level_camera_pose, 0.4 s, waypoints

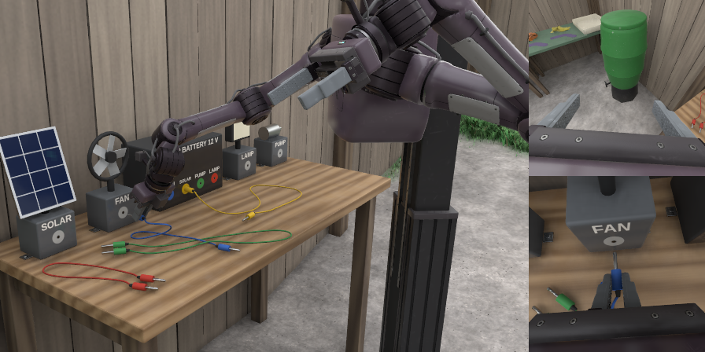R -329 580 1423, -45 83 33, 58 0 81, 15. L 42 139 795, -79 50 -35, -33 14 93, 110. Base. Camera 635, 1 31 95, 100 -2 0
R418645606455583533558500581015 L510535449421550465467514593110 B500500500

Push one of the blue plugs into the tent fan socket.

R416645607455583532558500581000
